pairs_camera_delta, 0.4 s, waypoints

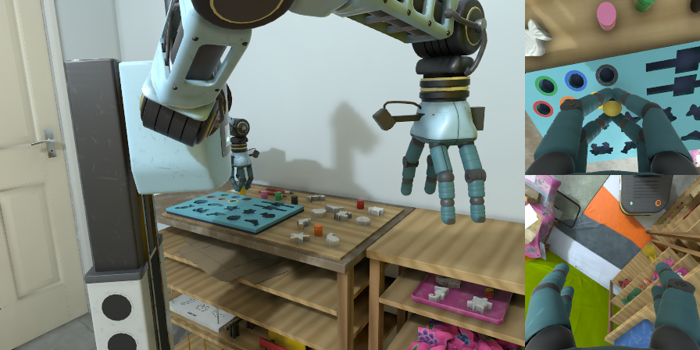R 243 32 556, 4 97 22, -4 -22 97, 112, tips 19 -66 131, 19 66 131, -19 66 131, -19 -66 131. L -77 44 1494, 5 98 22, 66 13 -74, 0, tips 19 5 131, 19 -6 131, -19 -6 131, -19 5 130. Base. Camera 452, -4 -97 -22

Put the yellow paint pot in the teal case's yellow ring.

R: position x=+1 y=+0 z=+0 index index_x=+0 index_y=+0 index_z=+0 middle middle_x=+0 middle_y=+0 middle_z=+0 ring ring_x=+0 ring_y=+0 ring_z=+0 | L: position x=-34 y=+18 z=+14 rotation rx=-0.2 ry=-10.1 rz=-1.7 thumb thumb_x=+0 thumb_y=-9 thumb_z=-4 index index_x=+0 index_y=+13 index_z=-6 middle middle_x=+0 middle_y=+13 middle_z=-6 ring ring_x=+0 ring_y=-12 ring_z=-6 | base forward=+0 left=+0 turn_left=+0.0
